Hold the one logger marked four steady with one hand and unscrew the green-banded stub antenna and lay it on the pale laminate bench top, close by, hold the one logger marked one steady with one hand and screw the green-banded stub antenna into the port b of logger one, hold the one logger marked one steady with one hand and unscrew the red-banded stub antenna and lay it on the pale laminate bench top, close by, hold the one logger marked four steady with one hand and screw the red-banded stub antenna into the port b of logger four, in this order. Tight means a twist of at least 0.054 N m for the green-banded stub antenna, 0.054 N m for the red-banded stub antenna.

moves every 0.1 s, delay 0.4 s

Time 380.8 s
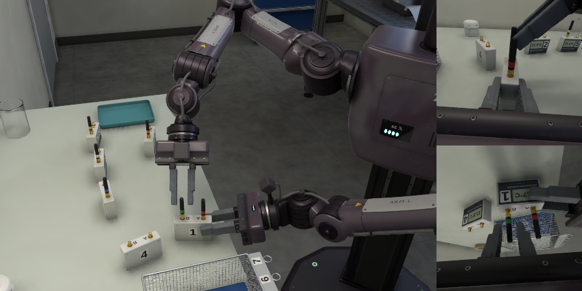C534 R482648418501572431600500501022e511581534 L491661417402521499499500600025e610607372

R501493500509488511500e492492486
R501490499513481515500e487493481
R502489499516475518500e483494475
R502487500517472518500e484489469
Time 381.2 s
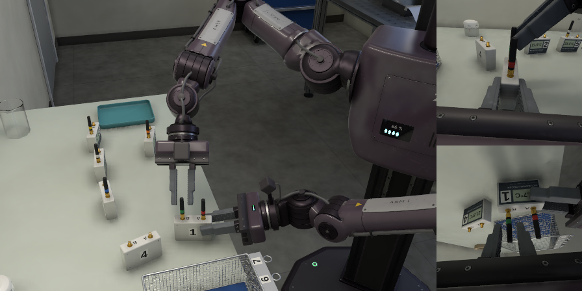C534 R482648417501574432600501503022e512574532 L491661417402521499499500600025e610607372

R501486500518471516500e488479464
R501486500518471513500
R502486499517470511500
R502485498517468509500
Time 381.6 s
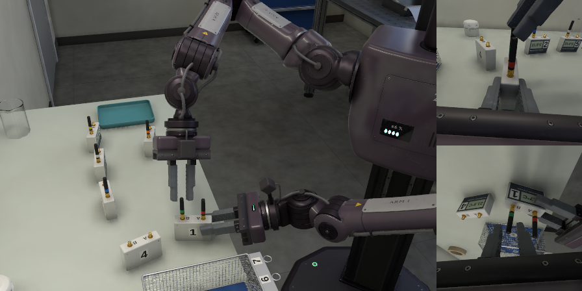C534 R482643417501588453588522542022e506569521 L491661417402521499499500600025e610607372

R502485499517467508500e511467451
R502487499516466506500e503484456
R501490500514463503500e497496462 L501499501
R501497501509456502500e497500474
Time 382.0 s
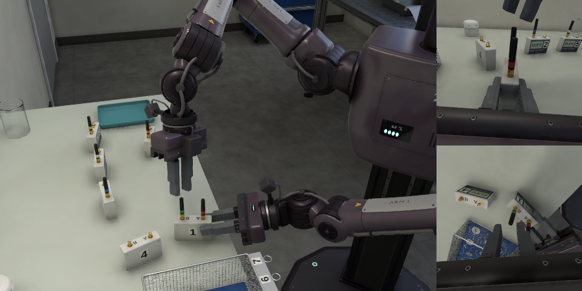C534 R482637417501598479554517582022e508552502 L491661417402521499499500600025e610607372

R501504501503449501500e499500488
R501508502500446501500e496504496
R501508501500445501500e495505497
R501508501500445500500e495505496
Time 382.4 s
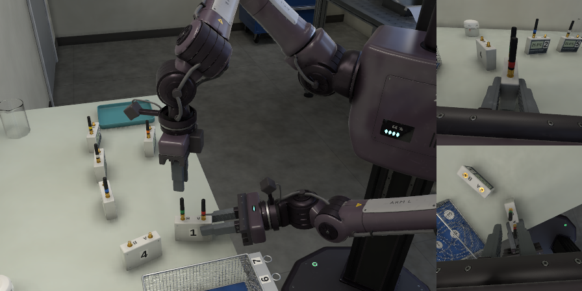C534 R482634416500600499507501600022e508548489 L491661417402521499499500600025e610607372

R502508500500444500500e497504496
R502509500500444500500e495506497
R501508500500445501500e496504496
R501508501500445500500e496504497
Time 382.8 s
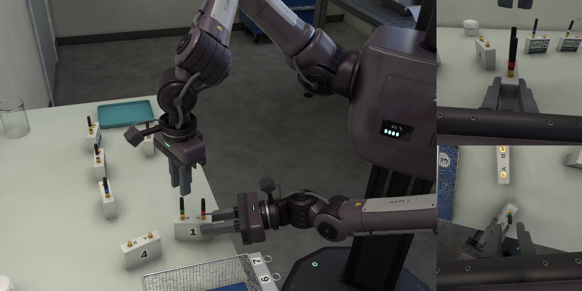C534 R482637416500600500431500573022e507549487 L491661417402521499499500600025e610607372

R501508501500445500497e497503497
R501508500500445500500e496505497
R502508500500445500500e497503496
R501509501500446500500e501498494
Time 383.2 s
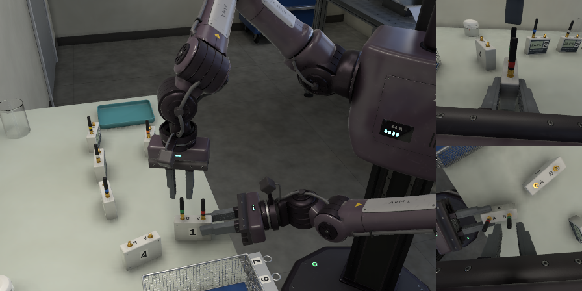C534 R482642416500600500401500486022e505551486 L491661417402521499499500600025e610607372

R501508501500448500500e505494493
R502505500500458500500e505495493
R501503500500470501500
R501502501500484500500
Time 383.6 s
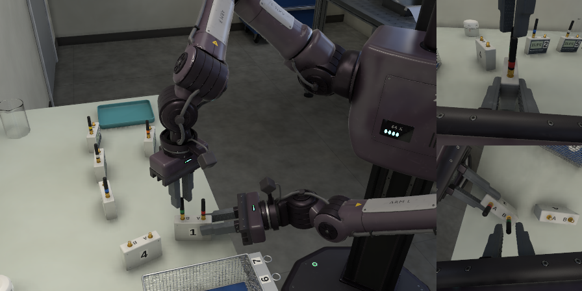C534 R482646416500600500445500417019e505551485 L491661417402521499499500600025e610607372

R501500501500495500500
hold
hold
R502498501
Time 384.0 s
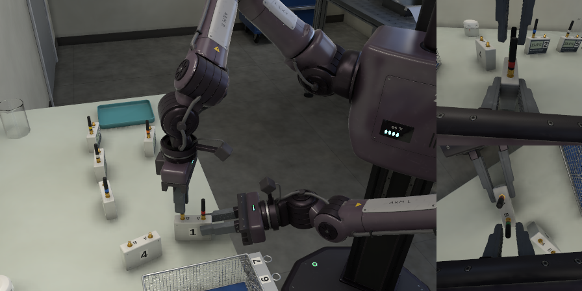C534 R482648416499600500488500401019e506549484 L491661417402521499499500600025e610607372

R503499501500500500481
hold
hold
hold
hold
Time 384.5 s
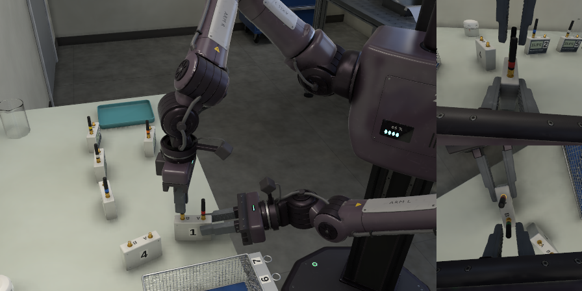C534 R482648417499600500490500401019e507549484 L491661417402521499499500600025e610607372

hold
hold
hold
R501499500500525500500
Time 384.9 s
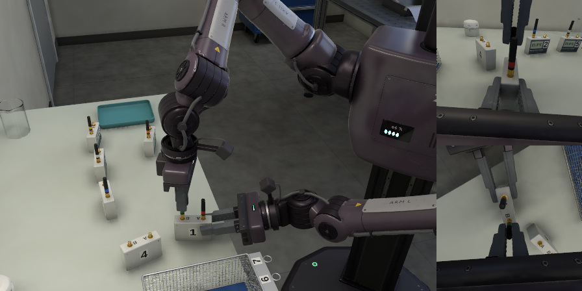C534 R482649417500600500490500401008e506549484 L491661417402521499499500600025e610607372

R501499500500550500500
R501499500499558500500
R501499501499558500500
R501499501500558500500
R502499501500559500500e490513501
R502499500500558500500
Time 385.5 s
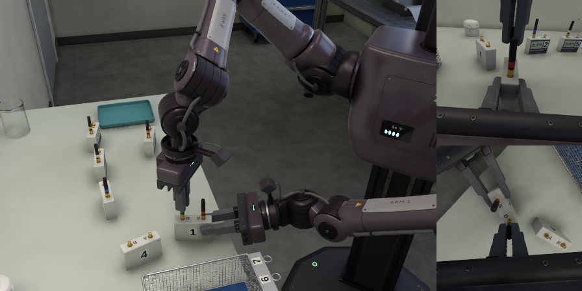C534 R482649416500600500444500417007e504552485 L491661417402521499499500600025e610607372

R502499500500558500500
R502499501500558500500e498504499
R502499501499558500500
R502499501500558500500e500500498
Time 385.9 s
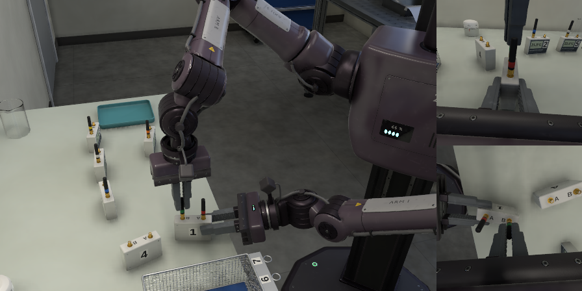C534 R482649417500600500400500492007e500557487 L492661417402521499499500600025e610607372

R502499500500559500500
R502499500500559500500e500499497
R502499501500558500500e501498497
R502499500500558500500
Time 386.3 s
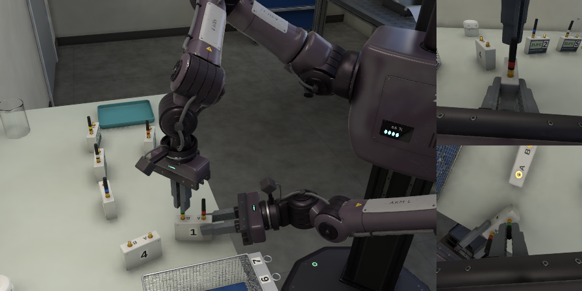C534 R482649417500600500431500573007e499559487 L492661417402521499499500600025e610607372

R502499500500558500500e500499498
R502499500499558500500
R503499500499558500500e501499498
R502499500500559500500
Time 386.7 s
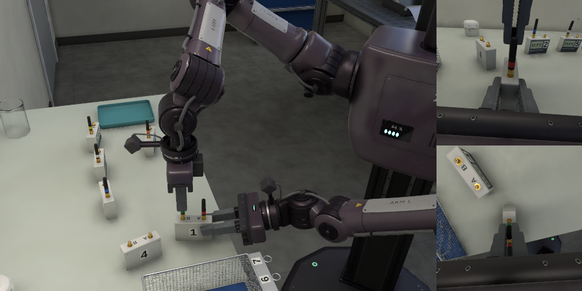C534 R482649417500600500514500599007e499559487 L492661417402521499499500600025e610607372

R502499500500559500500e500500497
R502499500499558500500e500499498
R502499500499558500500
R502499500500558500500e500500497
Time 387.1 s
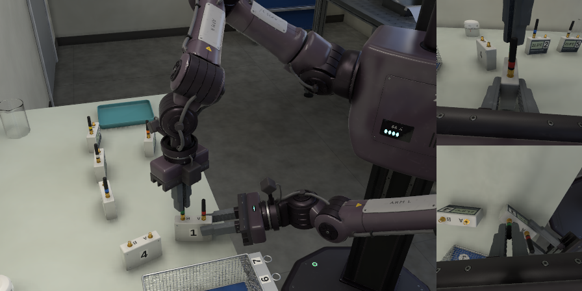C534 R482649417500600500586500551007e499559487 L492661417402521498498500600025e610607372

R501499500500559500500
R501499500499559500500
R501499500499554500514
R501499501500534500511
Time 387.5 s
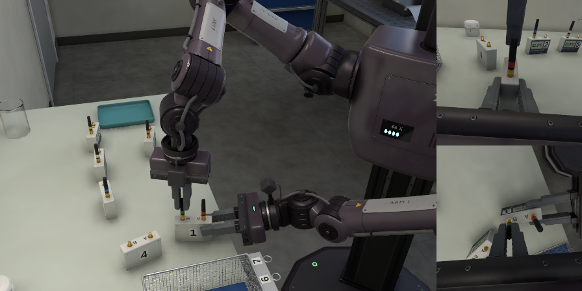C534 R482649417499600500597501476007e499559488 L492661417402521498498500600025e610607372

hold
hold
hold
hold
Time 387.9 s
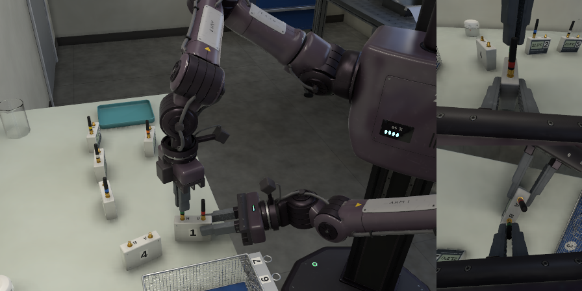C534 R482649417500600500544500410007e498562488 L491661417402521498498500600025e610607372

R501499501500496500500
R501499500500475500500
R502499500500453500500
R502499500500444500500
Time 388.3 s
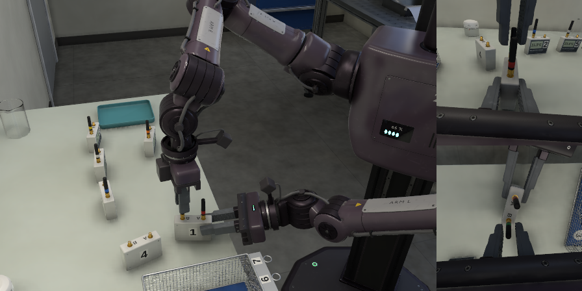C534 R482649417500600500534500406018e497562488 L491661417402521499499500600025e610607372

R501499501500442500500
R501499501500441500500
R502498501500441500500
R502499501500442500500
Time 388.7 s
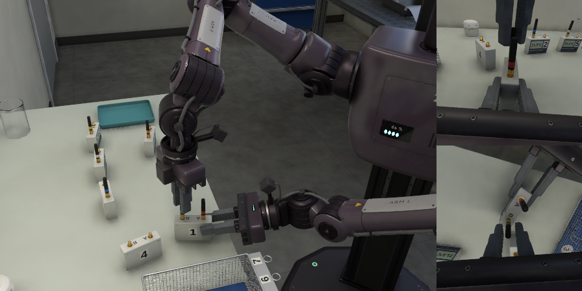C534 R482649416500600500574500433018e499559487 L491661417402521499499500600025e610607372

R501499500500442501500
R501499500500441501500e504494495
R501499501500441500500
R501499501500442500500e500499498
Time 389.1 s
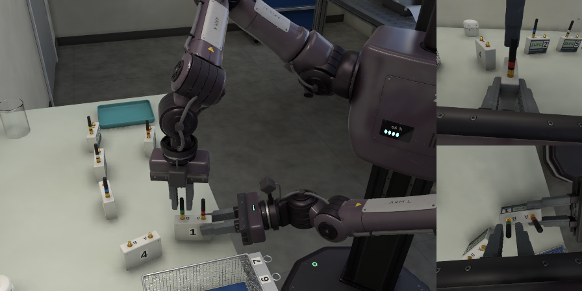C534 R482649417500600500599500516018e502555486 L491661417402521499499500600025e610607372

R501498500500442500500e499501498
R501499501500442500500e498503498
R501499501500441500500e499501498
R502499500500441500500e499501497
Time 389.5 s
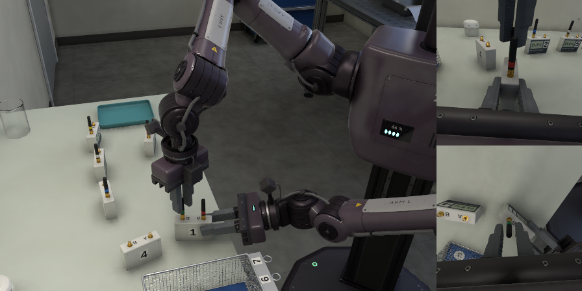C534 R482649417500600500558500581018e504552485 L491661417402521499499500600025e610607372

R502499500500441501500e500499496
R501499501500442501500e500500497
R501498501500442500500e499502498
R501499500500441500500e499501497
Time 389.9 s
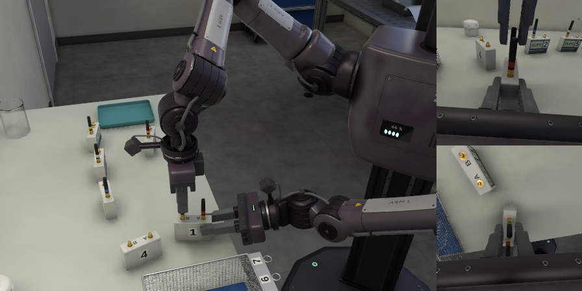C534 R482649417500600500473500596018e504553485 L491661417402521499499500600025e610607372

R501499500500441500500e498502497
R502499501500442500500
R501499501500442500500e500501498
R501499500500441500500e499502497
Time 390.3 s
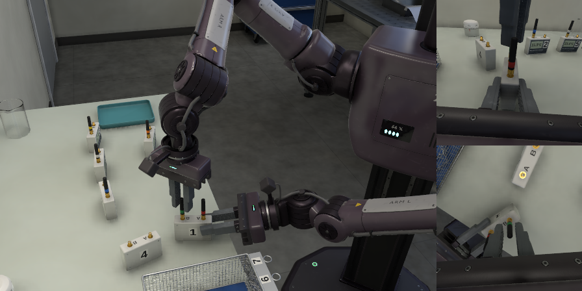C534 R482648417500600500404500528018e504552485 L491661417402521499499500600025e610607372

R501500501500442500500e498502497
R501498500500442501500e501497496
R502499500500445501482
R502499501500466500500
